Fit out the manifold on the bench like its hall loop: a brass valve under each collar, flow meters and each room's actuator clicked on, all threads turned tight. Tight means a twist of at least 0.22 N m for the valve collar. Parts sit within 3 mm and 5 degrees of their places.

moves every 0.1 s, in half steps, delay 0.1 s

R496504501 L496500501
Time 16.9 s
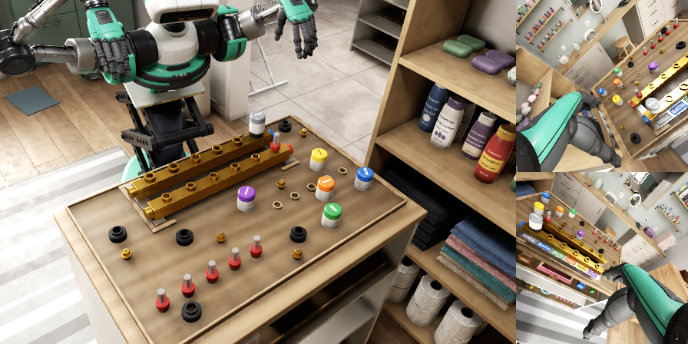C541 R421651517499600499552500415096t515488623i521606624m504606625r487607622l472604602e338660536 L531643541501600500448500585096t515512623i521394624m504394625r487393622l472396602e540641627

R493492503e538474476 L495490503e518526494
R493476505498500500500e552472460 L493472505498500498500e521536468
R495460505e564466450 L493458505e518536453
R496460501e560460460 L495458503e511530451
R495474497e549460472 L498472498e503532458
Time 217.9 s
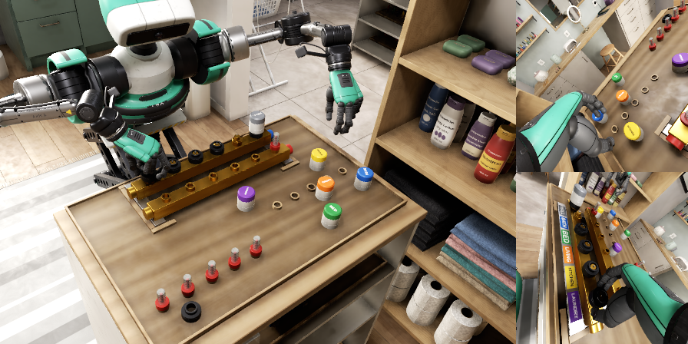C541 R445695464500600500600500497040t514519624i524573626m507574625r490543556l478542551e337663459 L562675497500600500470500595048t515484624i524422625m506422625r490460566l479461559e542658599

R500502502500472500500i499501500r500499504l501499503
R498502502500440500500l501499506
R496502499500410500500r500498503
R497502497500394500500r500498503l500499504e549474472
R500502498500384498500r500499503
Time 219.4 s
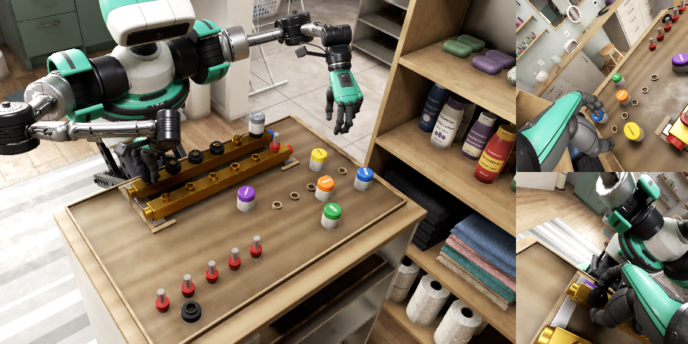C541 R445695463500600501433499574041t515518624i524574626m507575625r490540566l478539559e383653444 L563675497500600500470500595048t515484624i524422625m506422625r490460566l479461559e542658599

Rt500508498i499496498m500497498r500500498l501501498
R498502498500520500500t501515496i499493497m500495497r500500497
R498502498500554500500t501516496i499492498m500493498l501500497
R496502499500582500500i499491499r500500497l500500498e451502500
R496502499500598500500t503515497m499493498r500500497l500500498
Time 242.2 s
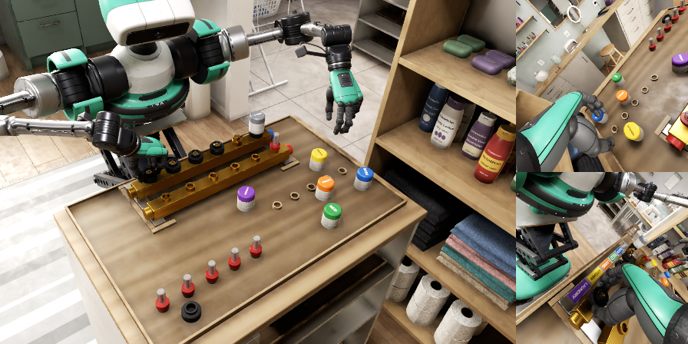C541 R444696463500600500565500576032t515524624i524571625m506572625r490541557l478541552e351655452 L562675498500600500470500595048t515484624i524422625m506422625r490460566l479461559e542657599

R500502502500606500500
R500502502500606500500
R500502502500596500500r499502499
R500502502500582500500t501511498i499495499m500493498r500501500
R500502500500552500500t500504499i500498499m500497499
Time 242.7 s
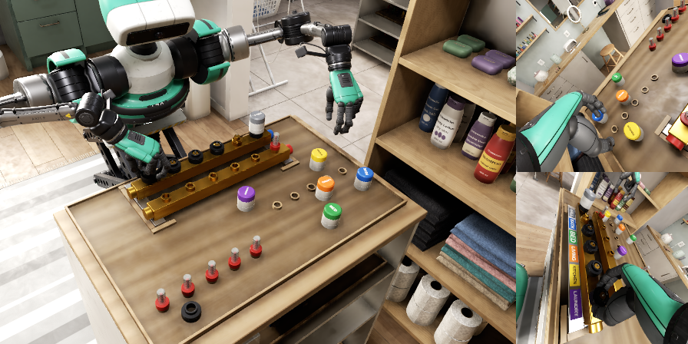C541 R445696464500600500600500500032t515524624i524571625m506572625r490543556l478542551e337662460 L562675497500600500470500595048t515484624i524422625m506422625r490460566l479461559e542657599

R500502500498524500500t500499500i500501500m500501500r500499500
Rr500499500
Rt501499500i500502500m500502500
Rt501498500i500502500m500502500
Rt500494500i500505500m500505500r500500501l500500501
Rt500494500m500503500r500499504l500499504
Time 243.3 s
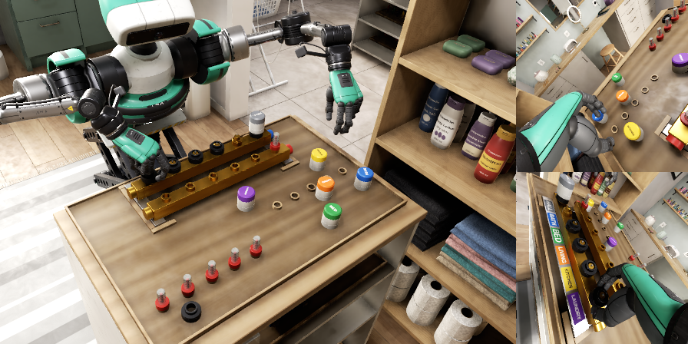C541 R445696464500600500599500483038t515521624i524574625m506575625r490542556l478542551e337662460 L562675497500600500470500595048t515484624i524422625m506422625r490460566l479461559e542657599

Rl500499503
R500504500500488500500r500499507l501498505
R498504500502460500500l500500503
R498504500502432500500r500500504l500500503
R498502500500410500500r500500502l500500502
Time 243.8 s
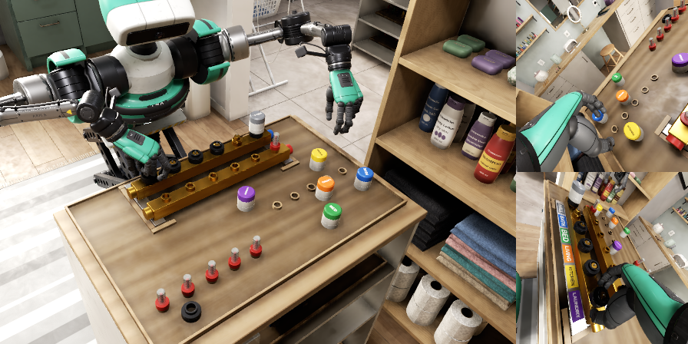C541 R444696464499600500600501500047t515516624i524577625m506578625r490540564l478540557e337662460 L562675497500600500470500595048t515484624i524422625m506422625r490460566l479461559e542657599

R498502498498398500500
R498502498500394500500r500500501
R500502498500392500500l501500501
R502502498500392500500e580470462
R502502498500392500500l501499501
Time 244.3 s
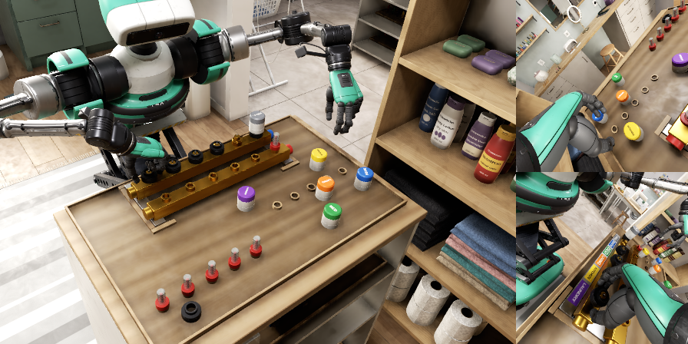C541 R444696463499600500564501577047t515516624i524577625m506578625r490540566l479540559e347659453 L562675497500600500470500595048t515484624i524422625m506422625r490460566l479461559e542657599

R500502498500394500500e592472471
R500502500500394500500
R500502498498394500500e592478483
R502502498498394500500
R502502500498394500500e583484494
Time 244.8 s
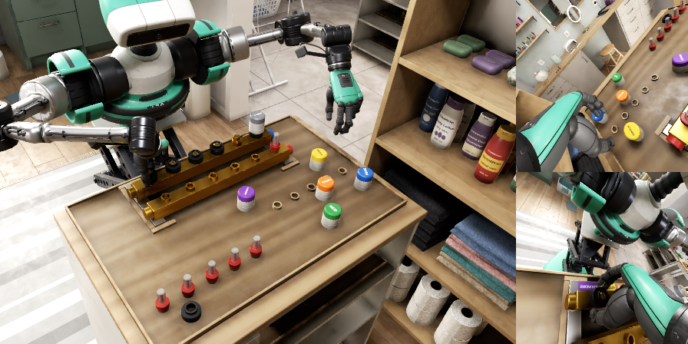C541 R445696463500600500477500597047t515516624i524577625m506578625r490540566l479539560e369654446 L562675497500600500470500595048t515484624i524422625m506422625r490460566l479461559e542658599

R502504500500398502500t500505500i500495500m500495500
R502502500500410502500t500510500i500490500m500489500e558482506
R502504500500434500500t500511500i500489500m500488500e539468510
R500502500498464500500t500503500i500499500m500499499
R498502500498500500500t500507498i499499499m500498498r500500498l500500498
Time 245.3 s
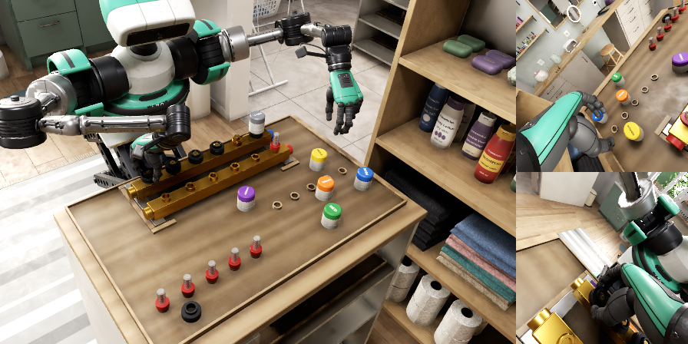C541 R445696463500600501418500557034t515522625i524570626m506572626r490540566l479539560e385650445 L563676497500600500470500595048t515484624i524422625m506422625r490460566l479461559e542658599

R498504500498538500500t500514496i499495498m500494496r500500497l500500497
R498504500500570500500e459502499
R498502500500592500500t501516497i499492499m500491498r500500497l501500497
R498502502500602498500t501510498i499495499m500493499r500500497e427502505
R498502502500606498500t502511498i499494499m499492499l501501498
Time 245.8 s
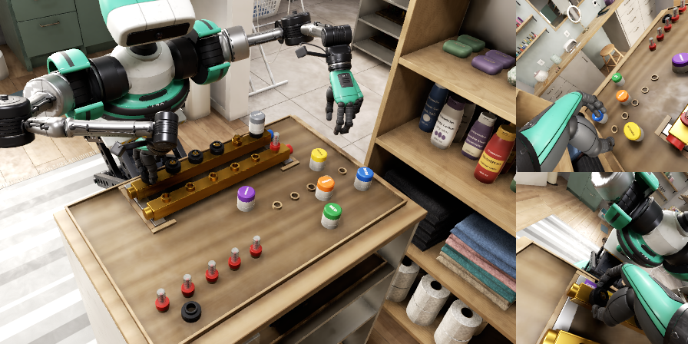C541 R445696463500600499453500588032t514524624i524570625m507572625r490540562l479539556e379650445 L562675497500600500470500595048t515484624i524422625m506422625r490460566l479461559e542658599

R498502502500608498500t502513497i499494499m499492498r500500497l500500498e411506515
R498502500502608500500t502516496i499493498m499491497l500500498
R498502500500606500500r500500497l500500498
R498502502500606500500r499501498l500501498e405520533
R498502502500606498500t502515497
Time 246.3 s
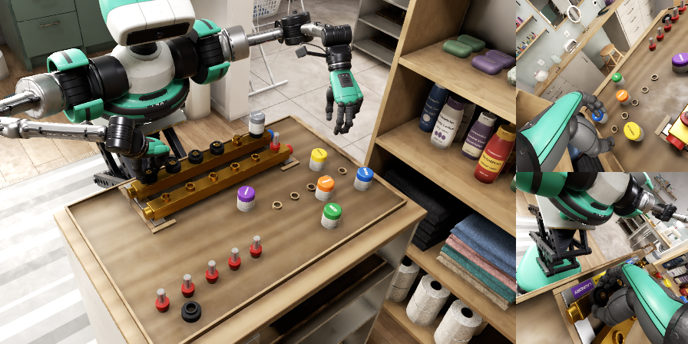C541 R445696463499600500542501591032t515524624i524570625m506572625r491540558l479539553e358653449 L563675497500600500470500595048t515484624i524422625m506422625r490460566l479461559e542657599

R500502502500606498500
R500502502500606500500r500501499l500501499
R500502502498608500500
R500502502498602500500
R500502502500590500500r500501499l500501500
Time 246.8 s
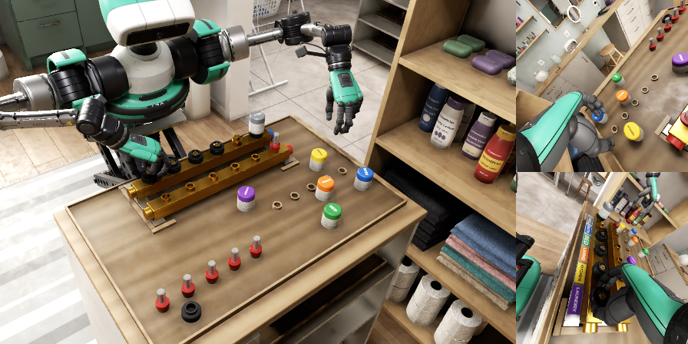C541 R445696464499600500598501522032t515524624i524570625m506572625r490541557l478541551e339660458 L562675497500600500470500595048t515484624i524422625m506422625r490460566l479461559e542657599

R500502500500568500500t501508499i500496500m500495499
R498502500498538500500t500501500i500499500m500499500r500499500l500499500
Rt500499500i500501500m500501500r500499501l500499500
Rt500499500i500502500m500501500
Rt500498500i500502500m500502500
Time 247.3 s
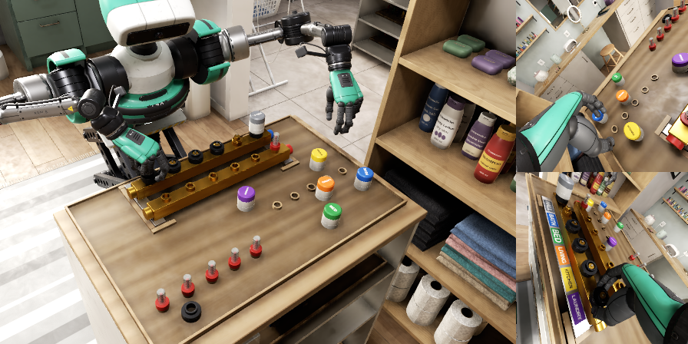C541 R445696464500600500598500482036t514522624i524572625m506574626r490541557l478541551e337662460 L562675497500600500470500595048t515484624i524422625m506422625r490460566l479461559e542657599

Rt500497500i500502500m500502500
Rt500494500i499505500m500505500r500500502l501499502
Rm500503500r500499504l501499505
Ri500503500m500501500
R500502500500490500500r500500506
R500502500500464500500r500500504l500500502
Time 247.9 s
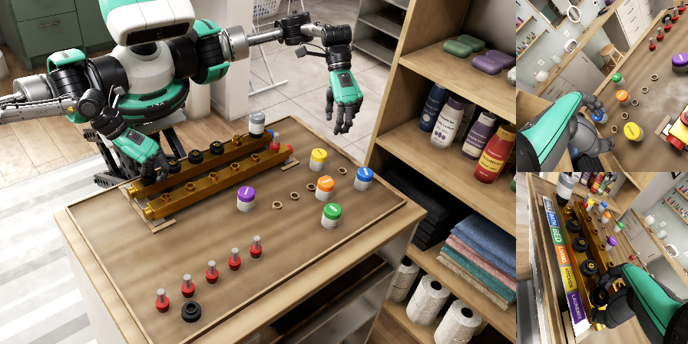C541 R444696464500600500598500482046t514517624i523578625m506579626r490540561l479540555e337662460 L562675497500600500470500595048t515484624i524422625m506422625r490460566l479461559e542657599

R498502498500434500500r500501503
R498504498500410500500r500500502l500500502
R500502498500398500500
R500502498500394500500l500500502
R500502498500394500500
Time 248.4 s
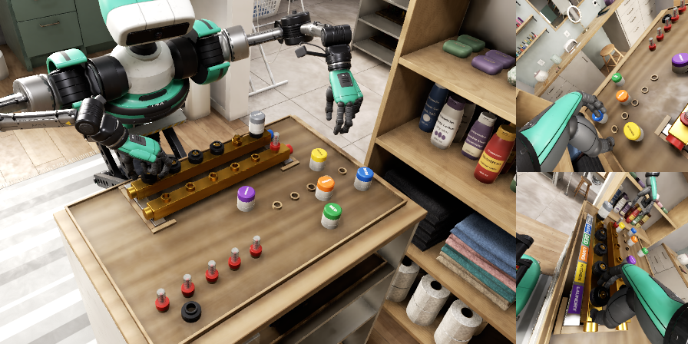C541 R444696463499600500592501538046t514516624i524578625m506578626r490540566l478540558e340661457 L562675497500600500470500595048t515484624i524422625m506422625r490460566l479461559e542657599

R500502498500392500500
R500502500500392500500e590472464
R500502500500392500500
R502502498500394500500e593476475
R502502498500394500500
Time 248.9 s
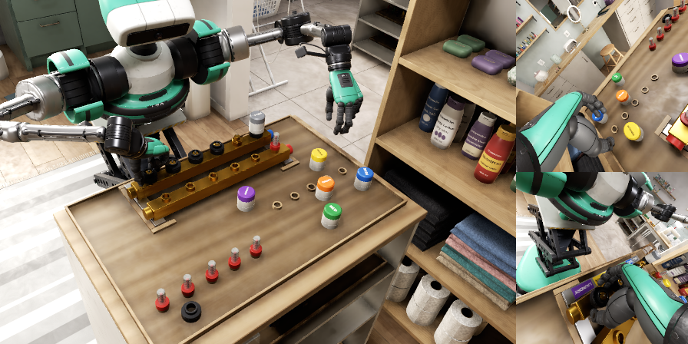C541 R444696463499600500525500597046t514516624i524578625m506578626r490540566l478540559e360656448 L562676497500600500470500595048t515484624i524422625m506422625r490460566l479461559e542658599

R502502498498394500500e588480488
R500504500498394500500
R502502500498398500500t501504500i500496500m500495500e574486498
R502502500500410502500t501510500i500490500m500489500e561482503
R502502500498430502500t500511500i500488500m500489500e541466511
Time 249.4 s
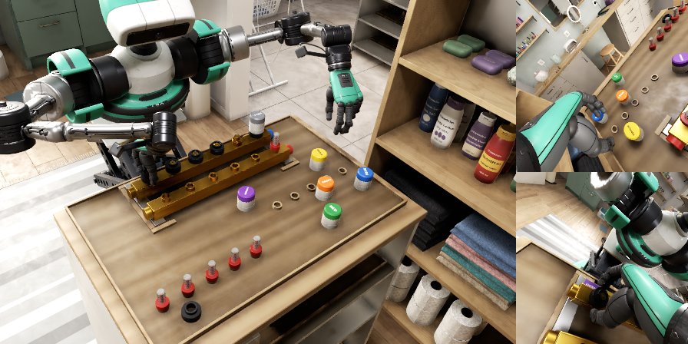C541 R445696463501600500439500579045t515517624i524577625m506577626r490540566l478540559e381653444 L562675497500600500470500595048t515484624i524422625m506422625r490460566l479461559e542658599

R500502500498460500500t500504500i500499500m500499499
R498502500498496500500t500507498i499499499m500497497r500500498l501500498
R498502498500534500500t501513497i499497499m500495497r500500497e479494502
R498504498500566500500t500510497i499497499m500495498l501500497
R498502500500590500500t501512497i499494499m500492498r500500497e444498502
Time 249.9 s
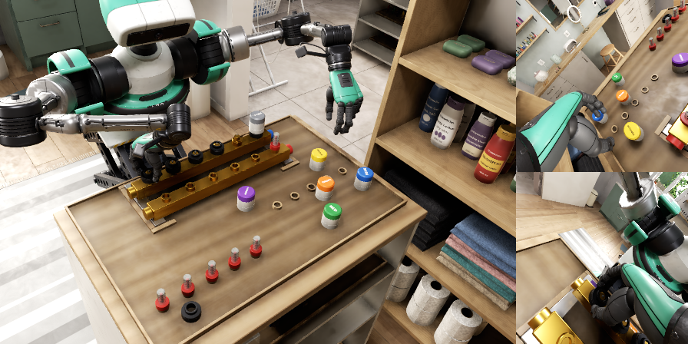C541 R445696463500600500422500562033t515523624i524571625m506572625r490540564l479540558e385649445 L563676497500600500470500595048t515484624i524422625m506422625r490460566l479461559e542658599

R496502501500604500500t502513497i499493499m500490498r500500497l500500498
R496502501500608498500t502515497i499492499l500500498e414508508
R498502502500608498500r500500497l500501498
R498502502500608498500t503516496i499493498m500490497l500501498e404514520
R498502502502608498500r500501497l500501498
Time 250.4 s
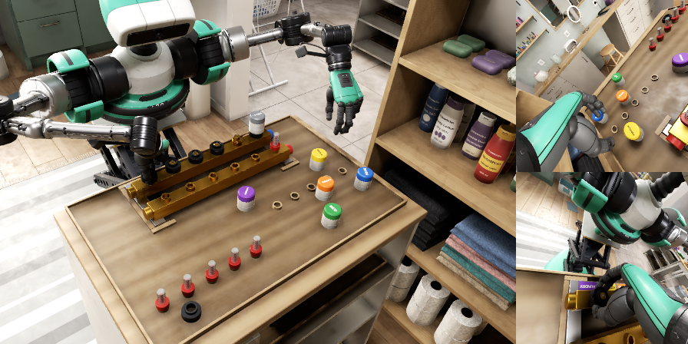C541 R445696463499600499495501600032t514524624i524570625m506572625r491540560l479540555e367651447 L563675497500600500470500595048t515484624i524422625m506422625r490460566l479461559e542658599

R498502502500606498500e407516533
R498502502500608498500t504516496l500501498
R500502502500608500500r499501499
R500502500500608498500
R502502500500608500500t508516497r499501499
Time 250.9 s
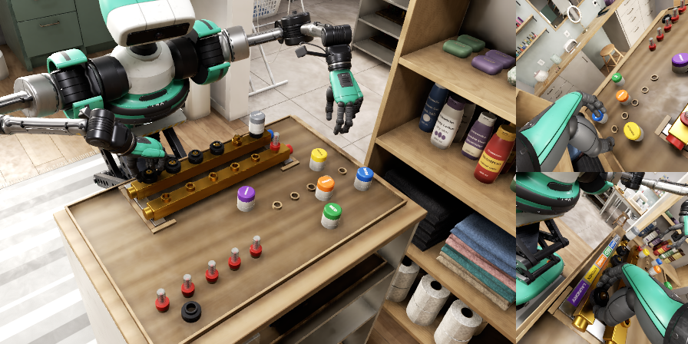C541 R444696464499600500577501564032t512524624i524570625m506573625r490541557l478542552e345657455 L562675498500600500470500595048t515484624i524422625m506422625r490460566l479461559e542658599

R502500498500604498500
R503502497500592500500
R501502496498572500500t504510498i499497499m499492498
R501502494498542500500t498501499i499500500m500499500
R499502494500518500500t498499500i500501500m500501500
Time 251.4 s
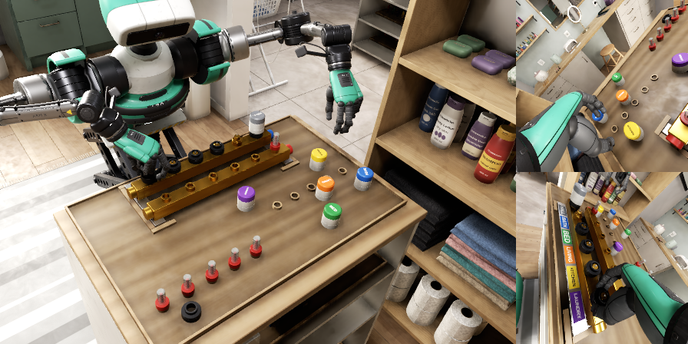C541 R445696464500600501600500490031t516525624i524569625m506573626r490542556l478542551e337662460 L562675498500600500470500595048t515484624i524422625m506422625r490460566l479461559e542658599

Rt498499500i500501500m500502500
Rt499499500i500502500m500503500
Rt499498500i500502500m500503500
Rt500494500i500505500m500504500r500500502l500499502
Ri499506500m500502499r500499504l501498503
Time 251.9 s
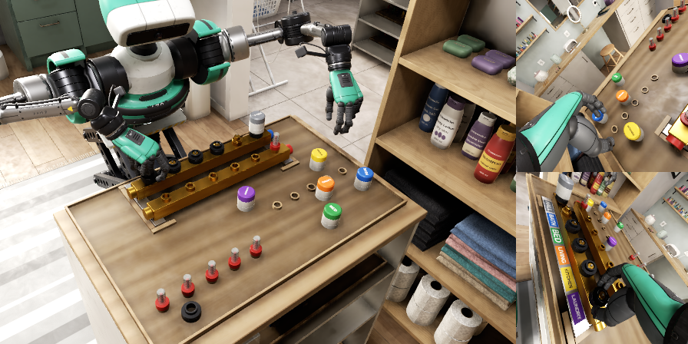C541 R445696464500600501598500482039t514521624i524573625m507577626r490542556l478542551e337662460 L562675497500600500470500595048t515484624i524422625m506422625r490460566l479461559e542658599

Rt501496500i499504500l500499503
R500502502500494500500t501498500r500499506l501499505
R500502502498472500500
R498502500498448500500r500500504l501499504
R498504500500428500500r500500502l500500502
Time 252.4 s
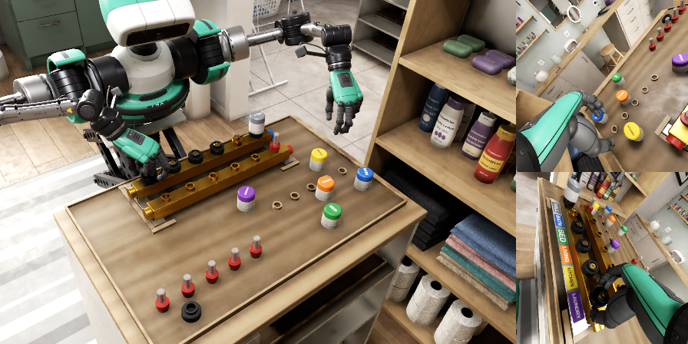C541 R445696464500600500600500494047t515516624i524578625m507578625r490540564l479539558e337662460 L562675497500600500470500595048t515484624i524422625m506422625r490460566l479461559e542658599

R498504498500420500500t500504500i500497500m500497500r500500502
R500502498500424500500t500510500i500491500m500491500l500500501
R500502498500438498500t500512500i500489500m500489500
R500502500500464500500t500501500i500501500m499500500
R498502502500486500500t501510497i499498499m500497498r500500498l501500499
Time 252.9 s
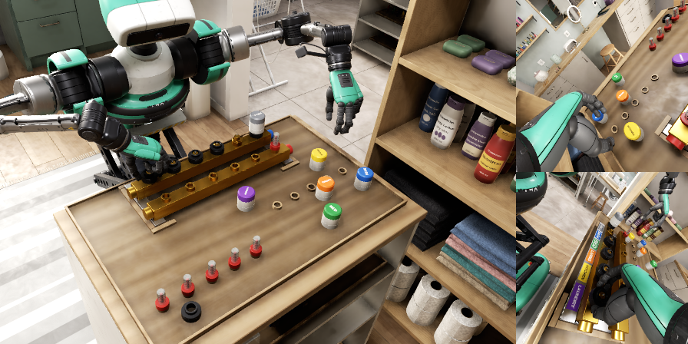C541 R445696463500600500586500551034t516523625i524572625m506572626r490540566l478539560e342661456 L563676497500600500470500595048t515484624i524422625m506422625r490460566l479461559e542658599

Rt501525491i499490497m500490495r500500497l501500497
R498502500500498500500t503535486i498483496m500484494
R500502500m499483494r500500497l501500497
R502502500498506500500t502534486i498481495m499480493r500500497
R502502500498528500500t501533487m500481494l501500498
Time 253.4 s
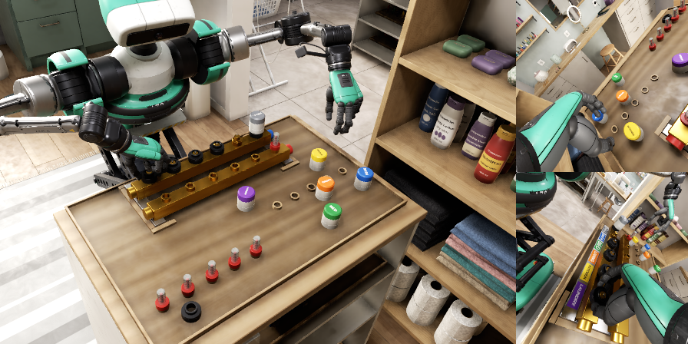C541 R444696463500600500584500554031t517526623i523572625m505573624r490540562l479539556e343660456 L562675497500600500470500595048t515484624i524422625m506422625r490460566l479461559e542658599

R500502500500554500500t500532487i499483495m500482494r500500497l500500498
R500502500500574500500t502535485i498483495m500481493l500500498
R502502498500584500500t505535486r500501497l500500498
R503502497500580500500t510534486i497485496m499479492l500501498
R504500493500566498500t514534486m498478492r500501498
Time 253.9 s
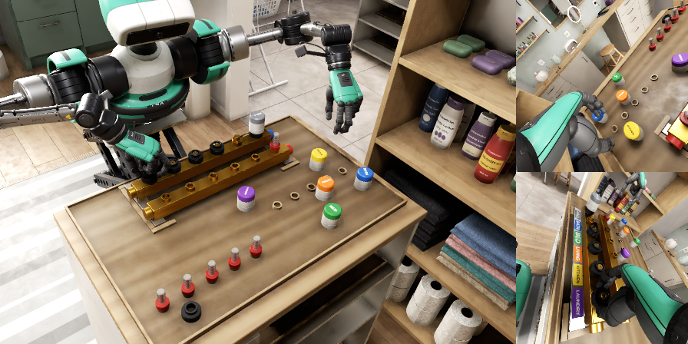C541 R444696465499600500600501506029t506527623i525568624m508574625r490540558l479539553e338663459 L562675498500600500470500595048t515484624i524422625m506422625r490460566l479461559e542658599

R502500490498540498500
Rt517535486r500501499l500501499
Rt518536486m496478492
R500502490t519536485l500501499
Rt518533488i497489497m497479493r500501499
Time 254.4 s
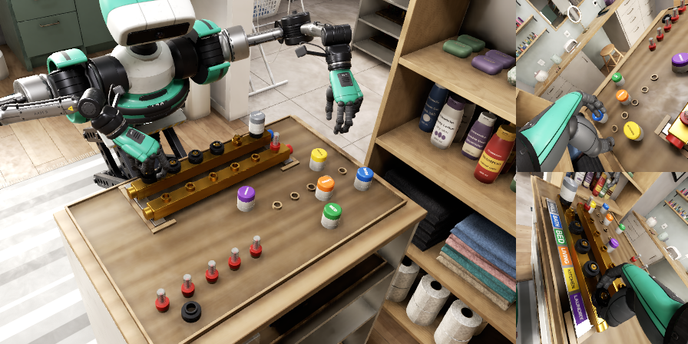C541 R445696465500600500599500485029t506526623i525567624m509574625r490542557l478541551e337663460 L562675498500600500470500595048t515484624i524422625m506422625r490460566l479461559e542658599

Rt508516497i498495499m499490498
Rt498500500i500499500m501500500r500499500
R500502492t498499500i500501500m501501500r500499501l500499501
Rt498499499m500502499
Rt499499499i499501499
Rt499497499i499502499m500504500
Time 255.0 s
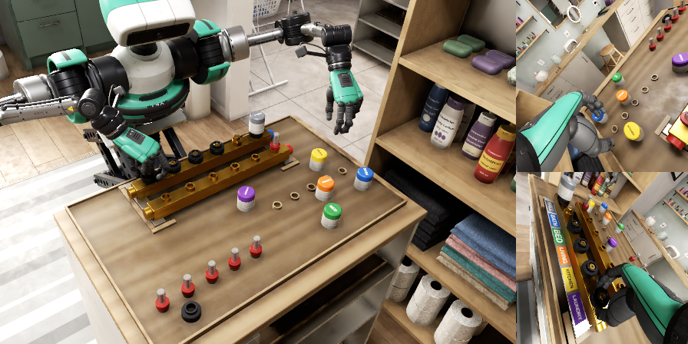C541 R445696464500600500599500483034t506523623i526570625m509576625r490541557l478541552e337663460 L563675497500600500470500595048t515484624i524422625m506422625r490460566l479461559e542658599

Rt504491500i499508500m499506500r500499502l500500502
Rt507493501i498509500m498504500r500499506l501499503
Rt507495501i498507501m498500500
Rt505499501i499501500m498497500r500499504l501498503
Rt503500501i500498501r500500502l501498503
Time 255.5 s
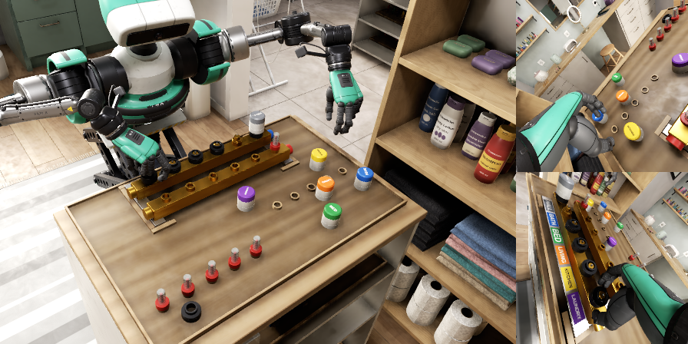C541 R445696464500600500598500483050t512515624i524580625m507581625r491540562l479540555e337663460 L562675497500600500470500595048t515484624i524422625m506422625r490460566l479461559e542658599

R500500500t502499500i501500500m499500500r500500502
R500482500t501499500i500501500l500500502
R500458498500502500500i500501500r499500502e508474500
R512446474500508500500
R527448440500514500500l500501501
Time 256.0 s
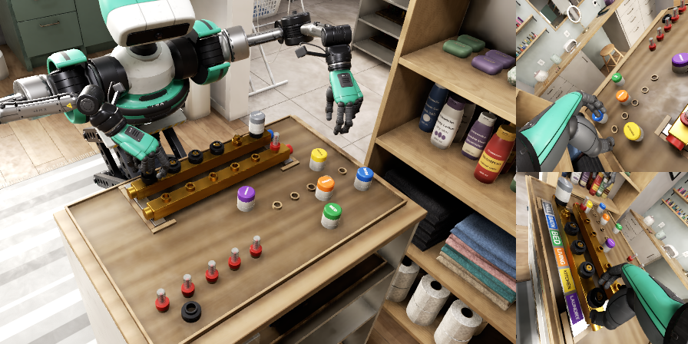C541 R445692463500600500598500482050t515514624i524580625m506579625r490540565l479538558e337662460 L562675497500600500470500595048t515484624i524422625m506422625r490460566l479461559e542658599

R539464412502516500500
R544478401500518502500l500501501
R545492397500518500500e547468480
R543498397498518500500e549468482
R543504395498518500500e551472482
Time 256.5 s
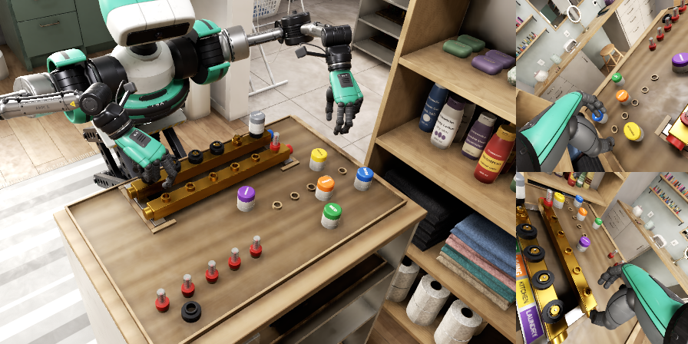C541 R454683443499600501595501469050t515514624i524580625m506579625r490540566l478539559e347653455 L562676497500600500470500595048t515484624i524422625m506422625r490460566l479461559e542657599

R545506395498518500500
R545512395498518500500
R545514395498518500500
R545518397498520500500e567486484
R545520397498520500500e570488487
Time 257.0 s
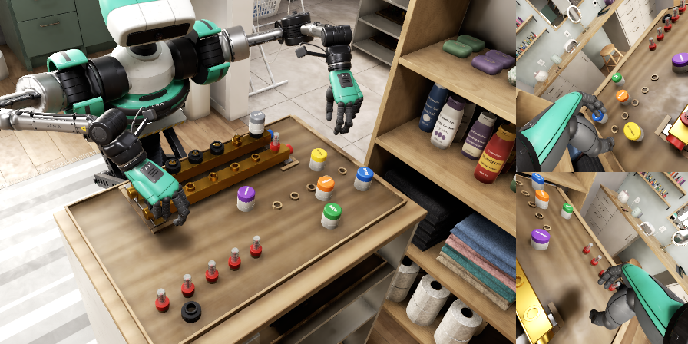C541 R465685417499600501589501455050t515514624i524580625m506579625r490540566l478539560e361649449 L562675497500600500470500595048t515484624i524422625m506422625r490460566l479461559e542658599

R543524397498518500500e576492488
R543530397498518500500
R542534403498518500500
R540536410496518499500
R532540427496514499500
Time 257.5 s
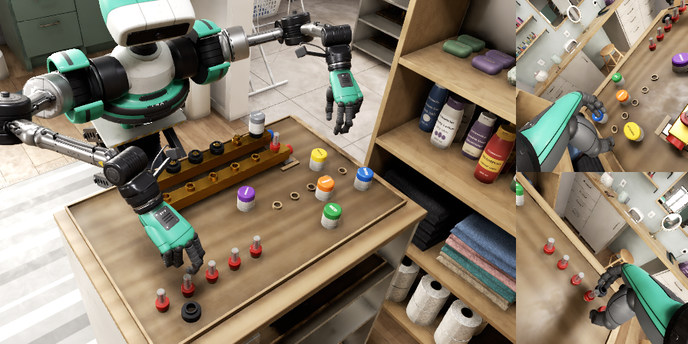C541 R476690392499600501581501441050t515514624i524580625m506579625r490540566l478539560e381649446 L562675497500600500470500595048t515484624i524422625m506422625r490460566l479461559e542658599

R525540442498512500500
R514538462498510500500
R509532479
R502522492498504500500
hold
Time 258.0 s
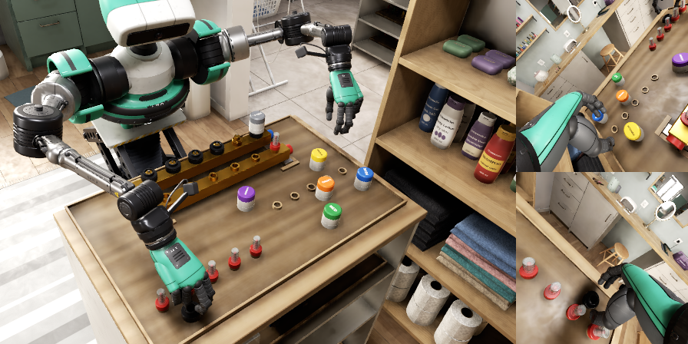C541 R481699379499600500575501434050t515514624i524580625m506579625r490540566l478539560e394655445 L563675497500600500470500595048t515484624i524422625m506422625r490460566l479461559e542658599

hold
R500502500
hold
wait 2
R498520500
R498538500500500498500t500503500i500497500m500498500e494504499
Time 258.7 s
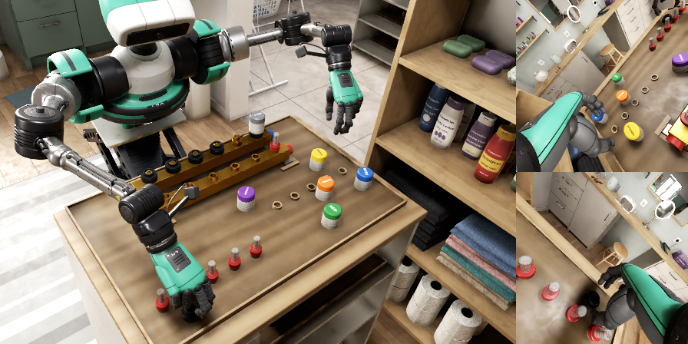C541 R481700378499600500574500433050t515514624i524580625m506579625r490540566l478539560e395655444 L562675497500600500470500595048t515484624i524422625m506422625r490460566l479461559e542658599

R498548500t500508500i500492500m500492500
R500540500t500512500i500488500m500489500
R500526500t500511500i500489500m500489500
R500512502t501502500i500499500m500499500
Rt501507498i499499499m500498499r500501498l501500498
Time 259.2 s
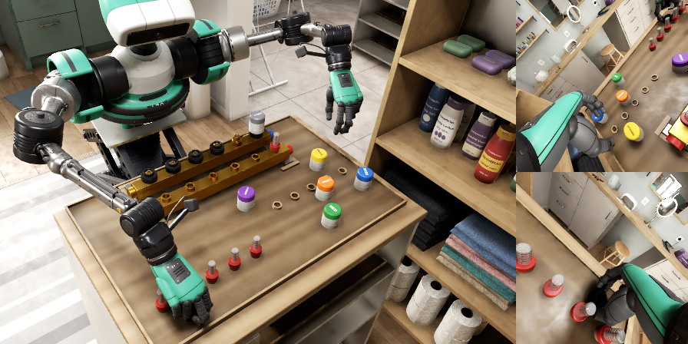C541 R481708378501600500574500433034t514522625i524570626m506571626r490540566l478539560e394658444 L562675497500600500470500595048t515484624i524422625m506422625r490460566l479461559e542658599

Rt501509498i499498499r500500497
Rt501512498i499494499m500494499l501500497
Rt501512498i499493499m500493499r500500497
Rt501513498r500500497l500500498
Rt501514497i499493499m500493498r500500497l500500498
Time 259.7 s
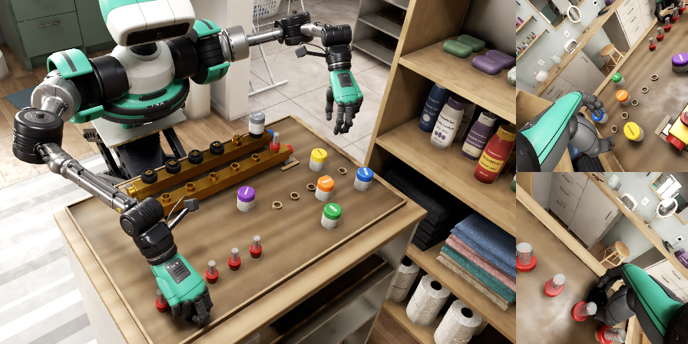C541 R481708378500600500574500433033t515523624i524570625m506571625r490540562l479539556e394658444 L562675498500600500470500595048t515484624i524422625m506422625r490460566l479461559e542658599

Rt501516496i499492498m500492497r500500497l500500498
hold
Rt501517496i499491498r500501497l501501498
R500490500
R500462500
R503434515500496500500i499492498r500501498l500501498
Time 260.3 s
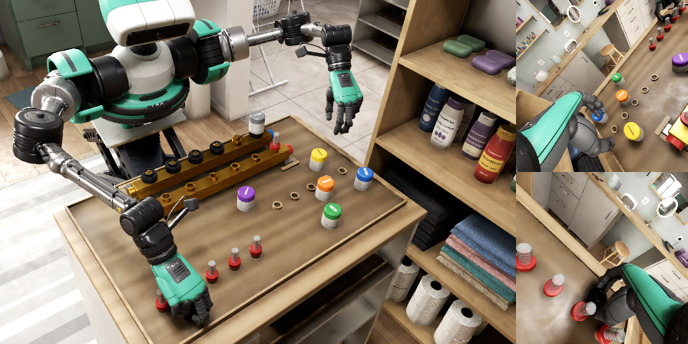C541 R481707378500600500574500433029t515525624i524569625m506569624r490541558l479540553e394658444 L562675497500600500470500595048t515484624i524422625m506422625r490460566l479461559e542658599

R505420542500492500500t501515496i499492498m500493498
R509422573500488500500e469450510 Le500498498
R510440596500488500500r500502499l500501500e461450512
R511458609500488500500 Le498494500
R514474614500486500500
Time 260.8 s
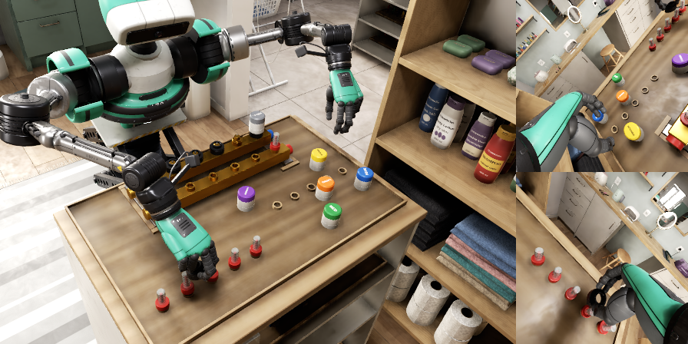C541 R483690394500600500579499439026t515527624i524568625m506568624r490542556l478542551e388648446 L562675498500600500470500595048t515484624i524422625m506422625r490460566l479461559e542658599

R516474616500486500500
R515480618502486500500
R515484620502486500500e487470514
R515486620502486500500
R515488620502486500500
